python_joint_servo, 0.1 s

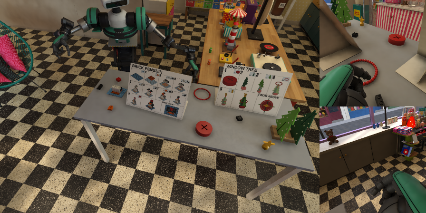R joints 75 56 -35 112 -141 95 -71, 612 -298 301, 61 33 -72, 45 -89 -2, 29, tips 15 16 124, 15 77 125, 7 43 74, -10 40 66, -21 39 60. L joints 32 48 15 73 56 -60 31, 612 562 80, 43 -45 -78, -73 -68 -1, 68, tips 15 9 124, 15 -103 124, 6 -43 74, -9 -40 66, -22 -39 60. Torso joints 190. Base. Camera 1633 281 929, -65 4 -75, 5 100 1
right.servo_j([1.306, 0.978, -0.616, 1.954, -2.466, 1.662, -1.243])
right.gripper.move(0.029)
right.move_thumb(0.015, 0.016, 0.124)
right.move_index(0.015, 0.077, 0.125)
right.move_middle(0.007, 0.043, 0.074)
right.move_ring(-0.010, 0.040, 0.066)
right.move_little(-0.021, 0.039, 0.060)
left.servo_j([0.560, 0.840, 0.261, 1.282, 0.971, -1.051, 0.543])
left.gripper.move(0.068)
left.move_thumb(0.015, 0.009, 0.124)
left.move_index(0.015, -0.103, 0.124)
left.move_middle(0.006, -0.043, 0.074)
left.move_ring(-0.009, -0.040, 0.066)
left.move_little(-0.022, -0.039, 0.060)
torso.move(0.190)
base.move(0.000, 0.000, 0.000)

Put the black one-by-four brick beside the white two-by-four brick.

right.servo_j([1.339, 1.006, -0.590, 1.925, -2.486, 1.696, -1.245])
right.move_thumb(0.015, 0.017, 0.124)
left.servo_j([0.558, 0.840, 0.264, 1.274, 0.976, -1.046, 0.531])
left.gripper.move(0.067)
left.move_little(-0.021, -0.039, 0.060)
